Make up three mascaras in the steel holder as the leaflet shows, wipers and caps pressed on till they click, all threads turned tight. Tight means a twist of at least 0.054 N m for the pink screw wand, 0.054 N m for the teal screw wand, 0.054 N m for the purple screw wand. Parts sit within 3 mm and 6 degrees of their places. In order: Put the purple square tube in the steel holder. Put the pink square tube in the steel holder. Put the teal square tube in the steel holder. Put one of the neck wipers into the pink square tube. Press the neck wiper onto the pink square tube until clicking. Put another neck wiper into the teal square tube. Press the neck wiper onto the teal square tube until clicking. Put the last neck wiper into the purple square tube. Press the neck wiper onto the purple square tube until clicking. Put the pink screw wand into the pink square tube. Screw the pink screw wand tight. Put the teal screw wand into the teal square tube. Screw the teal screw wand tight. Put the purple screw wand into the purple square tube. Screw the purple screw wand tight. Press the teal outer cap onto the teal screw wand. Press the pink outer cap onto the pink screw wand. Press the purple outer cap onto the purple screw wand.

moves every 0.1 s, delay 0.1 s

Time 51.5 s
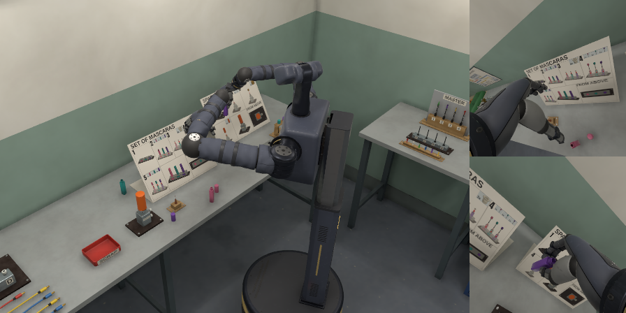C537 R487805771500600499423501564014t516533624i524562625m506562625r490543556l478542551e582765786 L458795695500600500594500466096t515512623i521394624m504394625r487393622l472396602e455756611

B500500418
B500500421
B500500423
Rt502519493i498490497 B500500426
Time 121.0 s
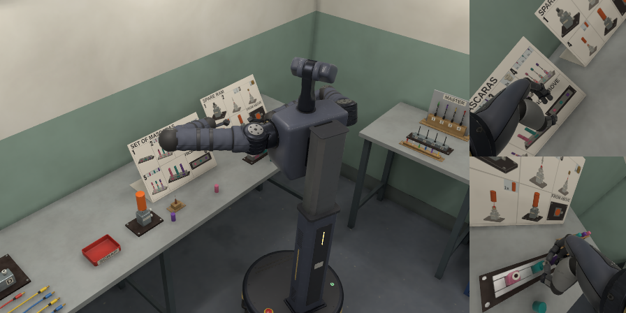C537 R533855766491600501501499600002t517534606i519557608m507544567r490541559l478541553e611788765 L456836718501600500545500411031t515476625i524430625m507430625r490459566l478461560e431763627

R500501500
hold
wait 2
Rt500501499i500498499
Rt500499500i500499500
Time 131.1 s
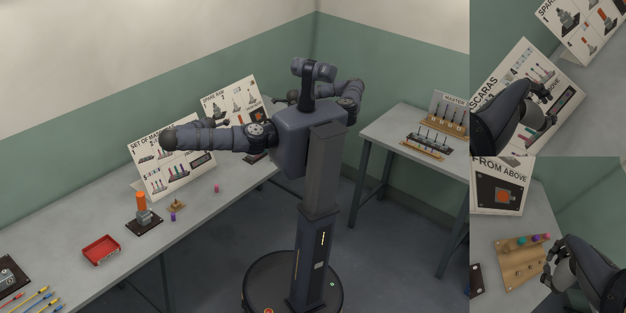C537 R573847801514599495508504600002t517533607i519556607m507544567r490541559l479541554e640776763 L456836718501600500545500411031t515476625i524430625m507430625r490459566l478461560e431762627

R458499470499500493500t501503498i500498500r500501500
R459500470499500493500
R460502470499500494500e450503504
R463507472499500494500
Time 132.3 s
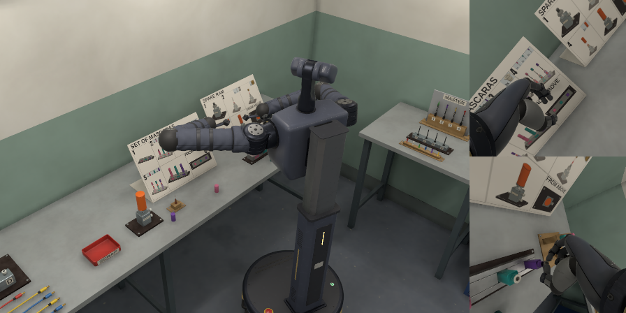C537 R544853778531595493508504600002t518534606i519557609m507544567r490542559l479541554e604783766 L456836717501600500545500411031t515476625i524430625m507430625r490459566l478461560e431763627

R501500499503501506500
R501501499503501507500
R501502499502500505500
R500502500
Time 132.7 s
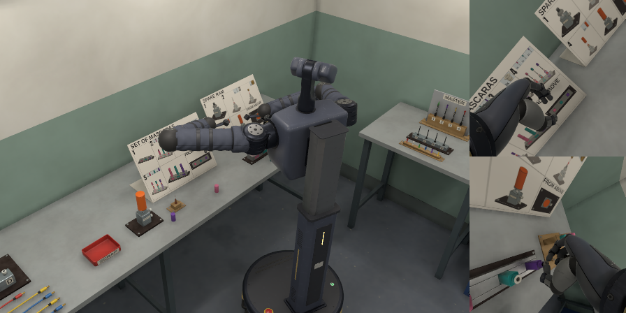C537 R543854778524597496509502600002t518534606i519557609m507544567r490542559l479541554e607784766 L456836718501600500545500411031t515476625i524430625m507430625r490459566l478461560e431763627

R499502500
R498501500
R498501500
R500501500500500503500
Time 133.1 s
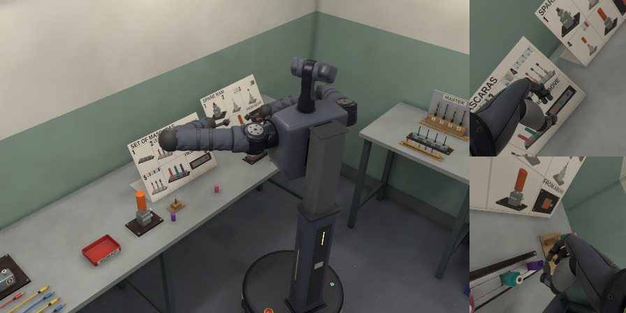C537 R543854778524597496508502600002t518534606i519557609m507544567r490542559l479541554e607784766 L456836718501600500545500411031t515476625i524430625m507430625r490459566l478461560e431763627

R502501500501500510500
R504501500502500515500
R505501500502500517500
R504501500501500516500e528500499
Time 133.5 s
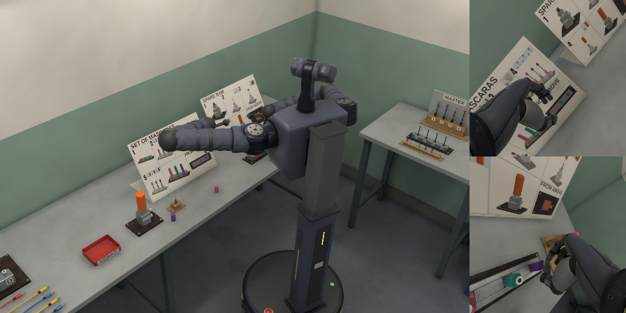C537 R543855778512599498508501600002t518534606i519557609m507544567r490542559l479541554e613785766 L456836718501600500545500411031t515476625i524430625m507430625r490459566l478461560e431763627

R503502499501500513500e523501498
R502502499501500509500
hold
R500502500
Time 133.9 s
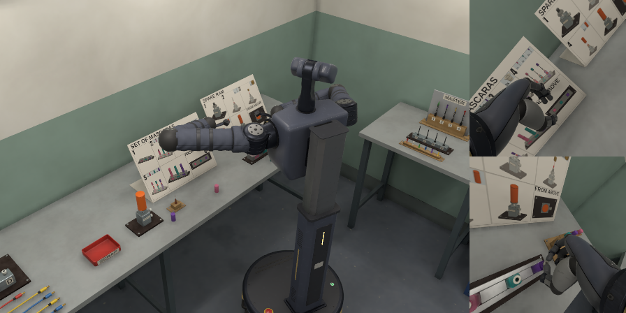C537 R544855778492600499508501600002t518534606i519557609m507544567r490542559l479541554e623786765 L456836718501600500545500411031t515476625i524430625m507430625r490459566l478461560e431763627

hold
hold
hold
Rt499502499
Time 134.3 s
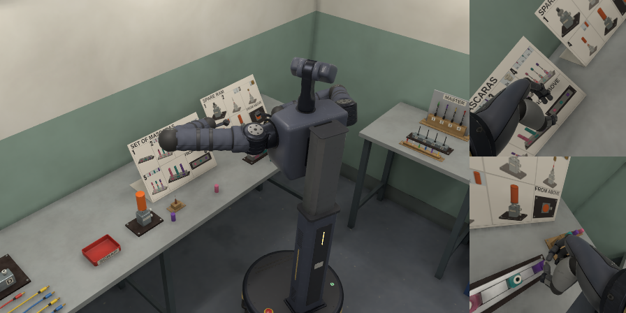C537 R543856778492600499508502600002t518534606i519557609m507544567r490542559l479541554e623787765 L456836718501600500545500411031t515476625i524430625m507430625r490459566l478461560e431763627

Rt500501500i500499500
Rt500499500i500501500
Rt501498500i500502500
Rt501496501i500504500
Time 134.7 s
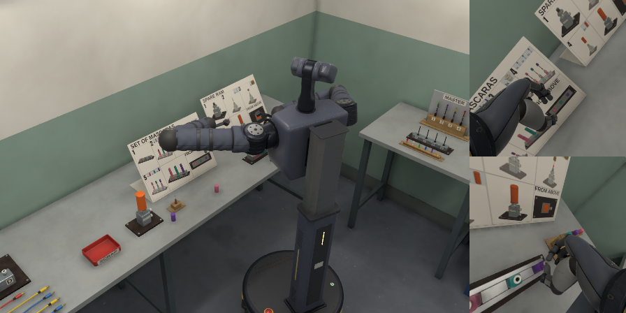C537 R544856778492600499508502600002t518533607i519557609m507544567r490542559l479541554e623787765 L456836718501600500545500411031t515476625i524430625m507430625r490459566l478461560e431763627

Rt500496500i499507500m500499503r500500502l500500502
Rt499498500i499505499m500499505l500498503
Rm500500505
Rm500500504r500500502l501498503
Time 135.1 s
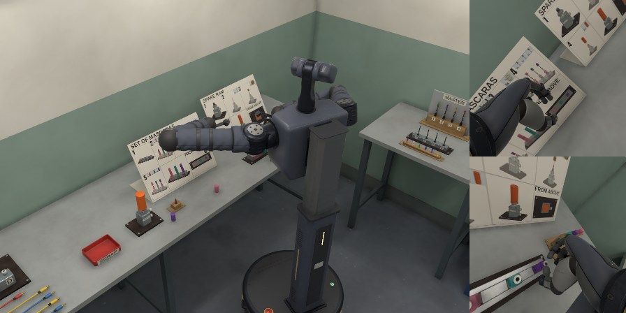C537 R544856778492600499508502600009t518530607i518563608m507543570r490541561l478540556e623787765 L456836718501600500545500411031t515476625i524430625m507430625r490459566l478461560e431763627

R500499500m500500503l500500502
R500498500r500500502l501500502
R500497500500500498500r500500502
R501497500501500496500r500500502l500500501
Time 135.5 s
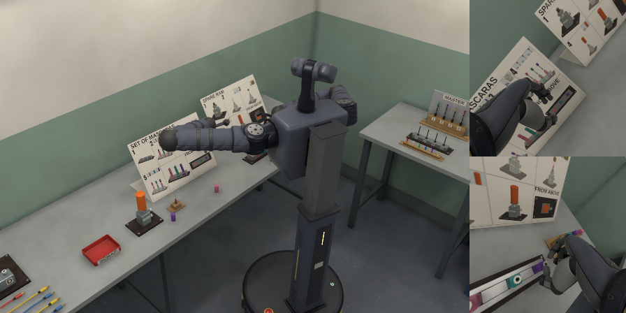C537 R544855778492600499508502600009t517530607i518564608m507543574r490541563l479539558e623786765 L456836718501600500545500411031t515476625i524430625m507430625r490459566l478461560e431763627

R500498500501500494500
R500498500500500494500r500499501
Rr500499501
hold
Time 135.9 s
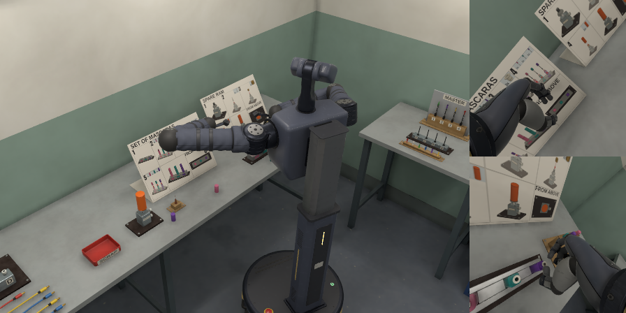C537 R544854778499600500508500600009t517530607i518564608m507543574r490541565l478539559e620786766 L456836718501600500545500411031t515476625i524430625m507430625r490459566l478461560e431763627

Rr500500501
Rr500500501
Rt500504500i500496500
Rt500505500i500495500
hold
Rt500503500i500495500
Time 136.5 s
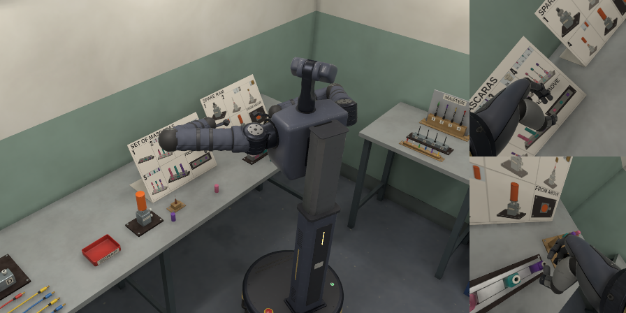C537 R544854778500600500508500600003t517534607i518560608m507543574r490540566l478539559e620786766 L456836718501600500545500411031t515476625i524430625m507430625r490459566l478461560e431763627

Ri501495500
Ri501495500
Rt500502500i501495500
Rt500503500i500496500
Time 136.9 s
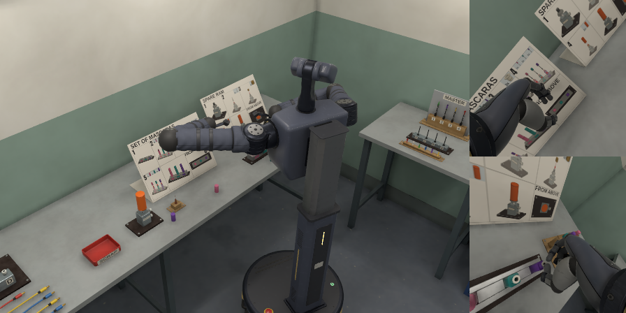C537 R544854778500600500508500600000t517536607i519555608m507543574r490540566l478539559e620786766 L456836718501600500545500411031t515476625i524430625m507430625r490459566l478461560e431763627

R500502499t500503500
R500505499t500504500
R500507500t500505499
R500508500501500500500t500501499i500498499
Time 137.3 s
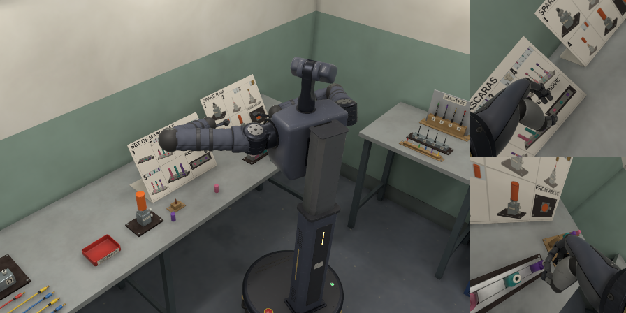C537 R544856778500600500508500600000t517539607i519552608m507543574r490540566l478539559e619786765 L456836718501600500545500411031t515476625i524430625m507430625r490459566l478461560e431763627

R501511499501500499500t501503498i501496498m500500499r500500499
R501511499t501505497i501493497m500500497r500500497l501501498
R501509499t501507497i501493497l501501497
Rm500500497r500500497
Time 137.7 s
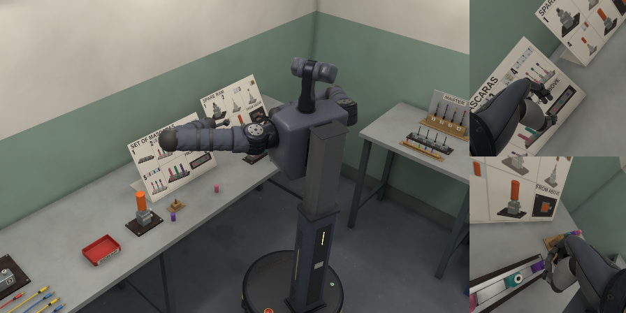C537 R544857778500600502508498600000t517540605i519550606m507543573r490540565l478539559e619787765 L456836717501600500545500411031t515476625i524430625m507430625r490459566l478461560e431762627

Rm500500497r500500497l501500498
R501508499m500500497r500500497l500500498
hold
Rm500500497r500500497l500500498
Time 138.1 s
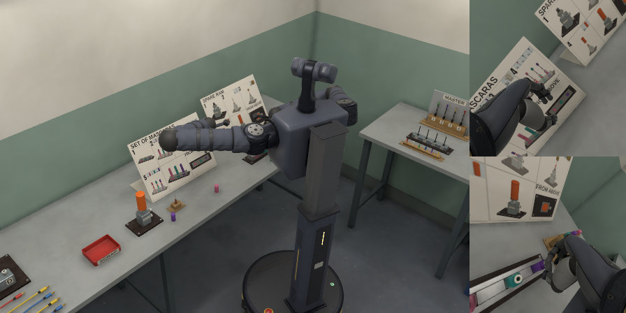C537 R544857778500600502508498600000t517540605i520550606m507544568r490540561l479540555e619787765 L457836717501600500545500411031t515476625i524430625m507430625r490459566l478461560e431763627

hold
Rm500500497r500501497l500501498
hold
Rm500501497l500501498
Rr499501498
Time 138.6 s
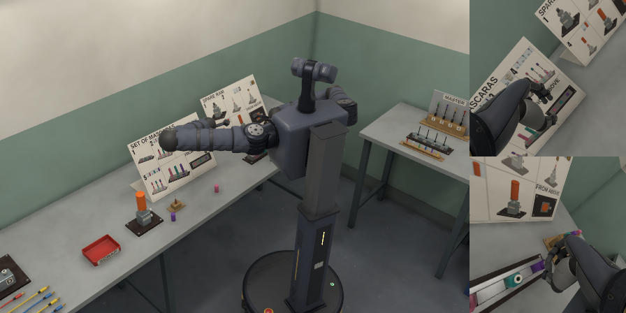C537 R544857778500600502508498600000t517540605i520550606m507544565r490541558l478541552e619787765 L457836717501600500545500411031t515476625i524430625m507430625r490459566l478461560e431763627

R500500501499500500500
R500496500498500499500
R500494500498500499500r500502499l500501499
R500494499t501508496i501494496
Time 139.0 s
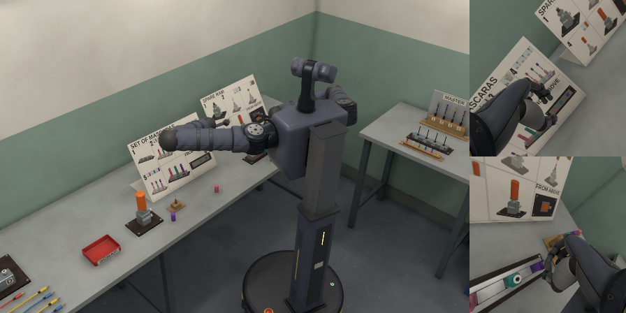C537 R544855778501600499508501600000t517540606i519550607m507545563r490542556l478541551e619787765 L456836718501600500545500411031t515476625i524430625m507430625r490459566l478461560e431763627

Rr500501500l500501500
hold
hold
hold
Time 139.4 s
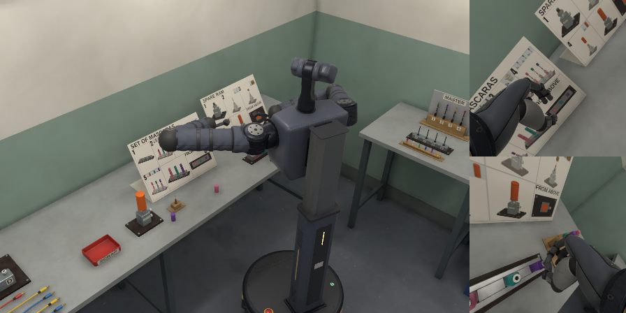C537 R544855777500600499508501600000t517540606i520550607m507545563r490543556l478542551e619786766 L456836717501600500545500411031t515476625i524430625m507430625r490459566l478461560e431763627

Rt501503502i499499504m499499504
Rt500491512i498518517m499498521r500499501
Rt498466519i500542520m498515550r500500503l500499501
Rt498455515i503550511m499547556r500498505l501498505
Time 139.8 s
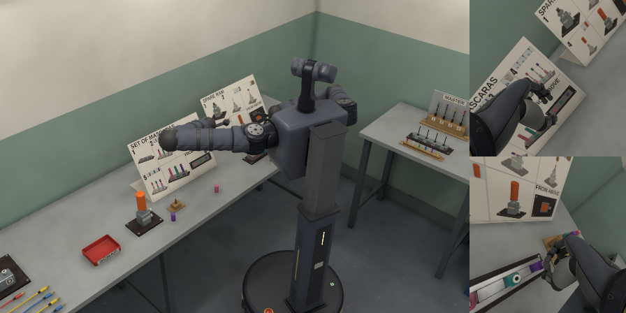C537 R544854778500600500508500600000t517536613i519554616m506541575r490543556l478542551e619786766 L456836717501600500545500411031t515476625i524430625m507430625r490459566l478461560e431763627

R503506500499500499500t498458505i503544506m500557540r500498508l501498507
Rt500478499i504519496l501499504
Rt500489497i503509497m501520501r500499505l500500502
R500499499t500496499m501512500r500500502l500500502
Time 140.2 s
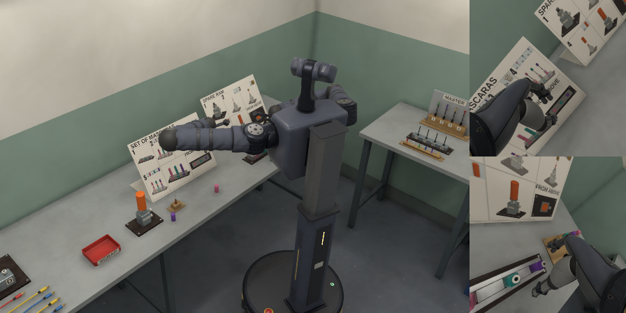C537 R544855778501600499508501600095t515490624i523603625m506598626r490540565l478540557e619786766 L456836718501600500545500411031t515476625i524430625m507430625r490459566l478461560e431763627

hold
hold
R503490506500495500500t500502501i500500499m500498500l501499501
R507478512500490500500t500510502i500492500m500489500
